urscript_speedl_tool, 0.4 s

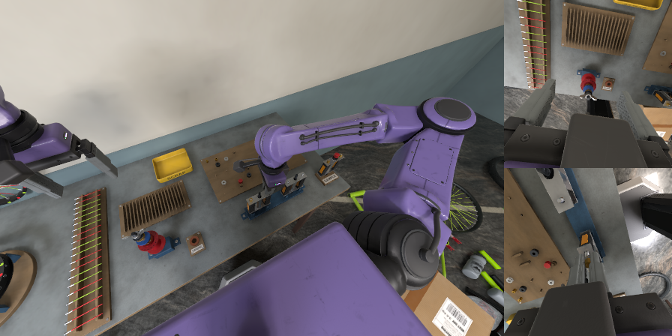R 52 483 262, 0 100 -1, 28 -1 -96, 9. L -357 307 186, 0 100 0, 89 0 45, 94. Base. Head -27 55. Camera 619, 0 82 58, 100 0 0

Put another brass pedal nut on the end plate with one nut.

speedl(in_tool([0.007, -0.006, 0.014, 0.00, 0.00, 0.00]), a=5) # right
rq_move(254) # right
speedl(in_tool([0.000, 0.000, 0.000, 0.00, 0.00, 0.00]), a=5) # left
rq_move(0) # left
set_base([0.000, 0.000, 0.000])
set_head([0.00, 0.00])
